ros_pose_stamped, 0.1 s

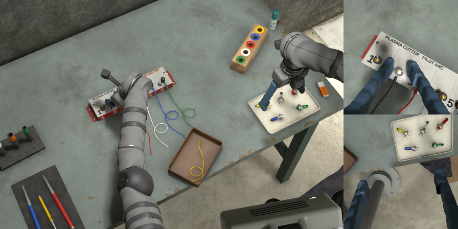R 470 -370 234, 0 0 -100, 0 -100 0, 124. L 803 75 60, 48 20 -86, 38 -92 0, 27. Camera -113 305 1624, 43 -21 -88, -45 -89 0
right_pose: {position: {x: 0.4696, y: -0.3695, z: 0.2337}, orientation: {x: -1.000, y: 0.000, z: 0.000, w: 0.000}}
right_gripper: {position: 0.1240}
left_pose: {position: {x: 0.8034, y: 0.0752, z: 0.0602}, orientation: {x: -0.945, y: -0.187, z: -0.264, w: 0.051}}
left_gripper: {position: 0.0271}

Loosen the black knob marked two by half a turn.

right_pose: {position: {x: 0.4698, y: -0.3693, z: 0.2338}, orientation: {x: -1.000, y: 0.000, z: 0.000, w: 0.000}}
left_pose: {position: {x: 0.8036, y: 0.0753, z: 0.0599}, orientation: {x: -0.947, y: -0.175, z: -0.264, w: 0.047}}
